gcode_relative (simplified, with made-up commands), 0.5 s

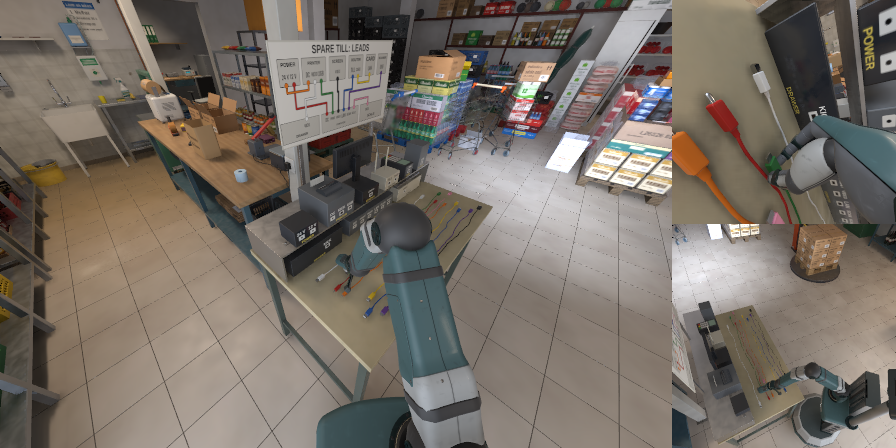R 638 77 17, 31 -36 -88, 75 66 0, 3, tips 15 33 125, 16 60 126, 6 44 71. Base. Head -3 39. Camera 25 168 770, 77 -4 -63, -5 -100 0

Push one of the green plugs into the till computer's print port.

G91 G1 X5.3 Y-0.2 Z-0.3 A10.2 B8.2 C-13.6 S0.0
M100 (middle) 0.1 0.2 -4.0
